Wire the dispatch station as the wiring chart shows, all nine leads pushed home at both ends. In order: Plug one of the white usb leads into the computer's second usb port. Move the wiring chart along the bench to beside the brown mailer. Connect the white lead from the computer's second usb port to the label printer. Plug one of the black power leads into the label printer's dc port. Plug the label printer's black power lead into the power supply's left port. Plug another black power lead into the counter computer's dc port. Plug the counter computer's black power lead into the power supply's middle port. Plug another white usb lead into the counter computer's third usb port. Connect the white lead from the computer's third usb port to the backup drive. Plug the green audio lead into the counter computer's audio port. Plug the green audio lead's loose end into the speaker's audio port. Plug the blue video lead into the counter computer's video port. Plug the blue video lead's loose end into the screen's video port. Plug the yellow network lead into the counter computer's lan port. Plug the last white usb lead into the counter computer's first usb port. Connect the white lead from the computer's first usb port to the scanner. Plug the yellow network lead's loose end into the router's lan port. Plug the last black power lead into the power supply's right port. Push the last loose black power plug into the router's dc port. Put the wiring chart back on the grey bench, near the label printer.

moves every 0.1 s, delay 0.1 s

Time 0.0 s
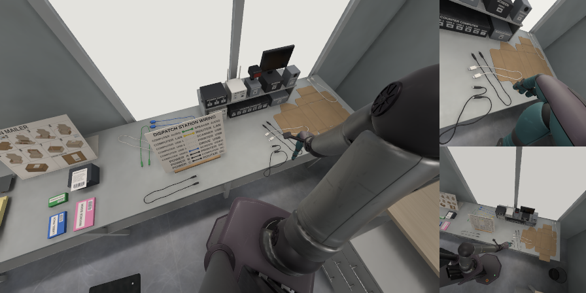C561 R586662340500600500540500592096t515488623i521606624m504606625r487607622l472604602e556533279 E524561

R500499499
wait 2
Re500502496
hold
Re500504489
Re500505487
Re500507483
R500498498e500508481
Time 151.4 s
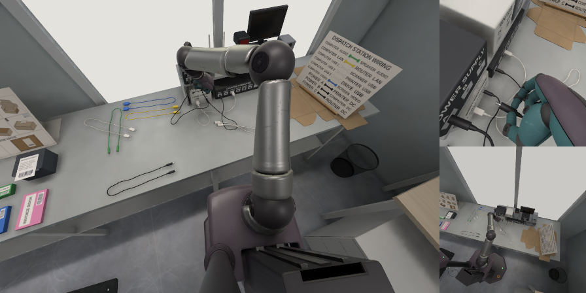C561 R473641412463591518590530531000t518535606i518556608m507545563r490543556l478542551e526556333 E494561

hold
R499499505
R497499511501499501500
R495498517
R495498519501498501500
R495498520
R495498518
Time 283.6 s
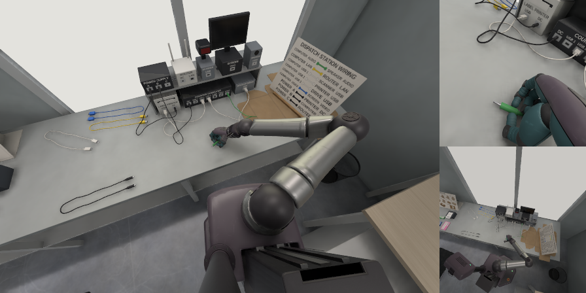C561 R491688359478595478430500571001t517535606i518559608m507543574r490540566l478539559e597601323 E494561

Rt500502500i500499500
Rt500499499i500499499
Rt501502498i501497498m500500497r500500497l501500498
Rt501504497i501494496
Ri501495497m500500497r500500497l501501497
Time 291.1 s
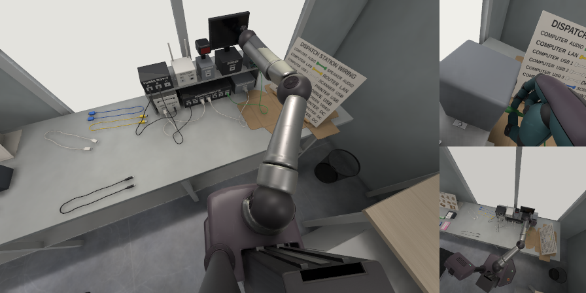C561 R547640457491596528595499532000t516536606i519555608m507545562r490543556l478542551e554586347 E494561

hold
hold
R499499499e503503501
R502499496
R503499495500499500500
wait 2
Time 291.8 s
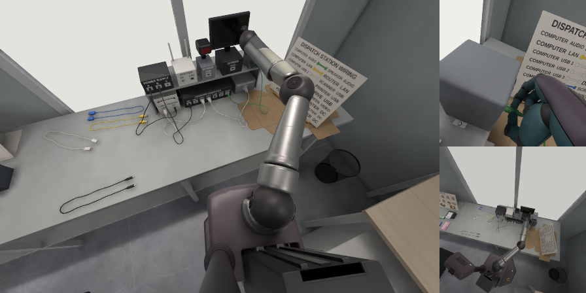C561 R548640456491595528594499533000t517536606i519555608m507545562r490543556l478542551e556586346 E494561

Rt502516490i503484489
Rt502512493i503488492m500500499r500501499l500500499
Rt502514492i503486491
Rt502512494i503488493m499500500
Rt500504498i501496498m500500501r500499500l500500501
Rt500499500i500501500r500499501
Rt500497500i500503500
Rt500495500i500505500
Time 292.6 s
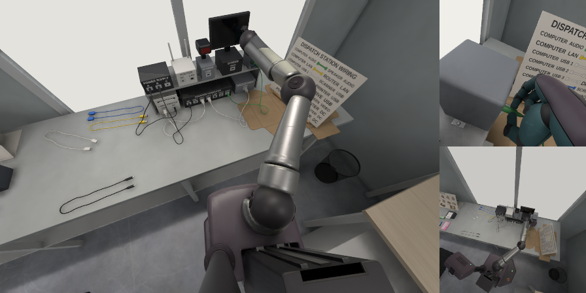C561 R548640456491596528594499533002t517534606i519557608m507545563r490543556l478542551e557586346 E494561

Rt500493500i499509499m500499505r500500503l500500501
Rt500495500i499507499m500498507r500499504l501497503
Rt500499500i499503500m500498507r500498507l501497506
R501497497m500500506l501499504
R504488488m499500505r499500503l500500502
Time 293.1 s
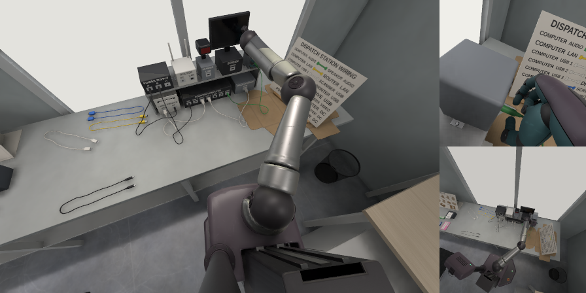C561 R548640456491596528594499533010t517529606i518564608m507543571r490541563l478539556e557586346 E494561

R507477476500498500500t500499500i500501500r500500502l500500502
R507468461503490501500r500500502
R504467451505481503500t500498500i500502499e559457450
R498474447507472504500r500499501l501500502e566463441
R493483451507469505500i500501500r500499501
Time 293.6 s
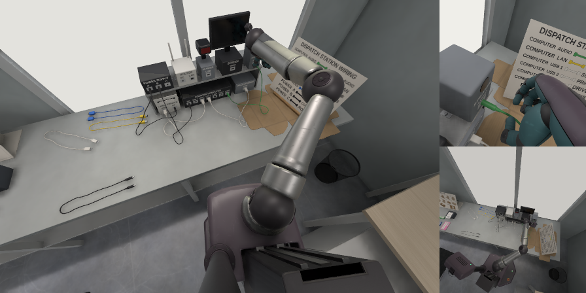C561 R550630443485594531589499546012t517527606i518566607m506543574r490541565l478539558e573573333 E494561

R491491464506474504500
hold
hold
hold
hold
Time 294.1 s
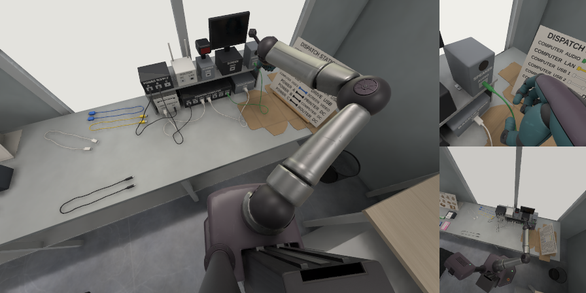C561 R547628435475592531576499565013t518527606i518566608m506543574r490540566l479539560e583569322 E494561

hold
hold
hold
R500499498
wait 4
Rt500499501i499501502
Rt501494509i498509511
Rt500480517i497523517
Rt499469516i498531513
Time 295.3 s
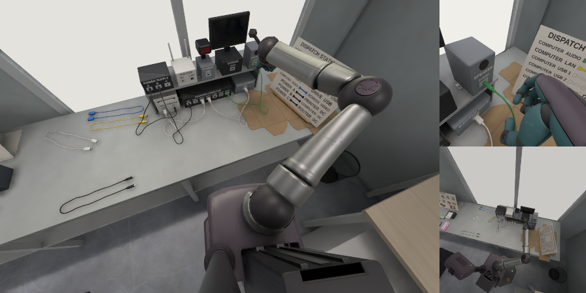C561 R547628434475592531576499565019t518523612i516572616m506543574r490540566l479539560e583569322 E494561

Rt497469508i500525505
Ri501516498
Rt499491498i501507498
hold
Ri500501500
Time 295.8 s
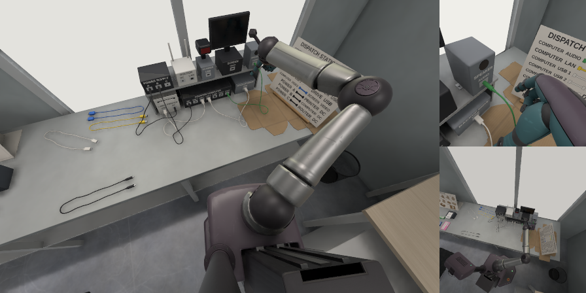C561 R547628434475592531576499565071t516489623i515606623m506543574r490540566l479539560e583569322 E494561

hold
hold
hold
R494499489502489503500t500511501i500488502
R488499479504478506500
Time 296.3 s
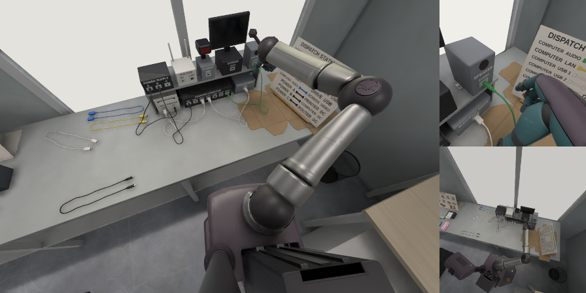C561 R547628434474592531575499566068t516490624i515603625m506543574r490540566l479539560e584569321 E494561

R485499469506468508500t499514501i500487501e542516465
R484498465506464509500t499512500i500489500e546526463
R484498464506463510500t500512500i500489500e547538465
R484497464506462511500t500512500i500489500e544549469
R484496464505462511500t500511500i500489500e540560475
